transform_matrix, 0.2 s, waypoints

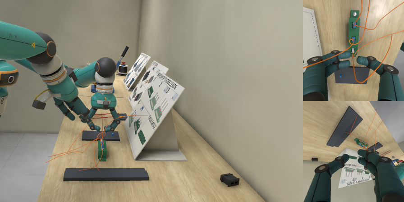R 395 -200 195, 37 49 -79, -68 72 14, 20, tips 0 -19 146, 12 18 146, -12 18 147. L 474 33 70, 0 0 -100, -100 0 0, 13, tips 0 15 130, 12 -14 131, -12 -14 131. Base. Camera 421 -1020 435, 21 95 -22, 98 -19 9
right matrix: -0.638 -0.676 0.369 0.395 -0.483 0.724 0.492 -0.200 -0.600 0.136 -0.788 0.195; gripper: 0.020; thumb: 0.000 -0.019 0.146; index: 0.012 0.018 0.146; middle: -0.012 0.018 0.147
left matrix: -0.005 -1.000 -0.001 0.474 -1.000 0.005 0.002 0.033 -0.002 0.001 -1.000 0.070; gripper: 0.013; thumb: 0.000 0.015 0.130; index: 0.012 -0.014 0.131; middle: -0.012 -0.014 0.131
base: 0.000 0.000 0.000

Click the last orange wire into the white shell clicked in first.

right matrix: -0.638 -0.676 0.369 0.396 -0.483 0.724 0.492 -0.200 -0.600 0.136 -0.788 0.195; thumb: 0.000 -0.020 0.146; index: 0.012 0.019 0.147
left gripper: 0.012
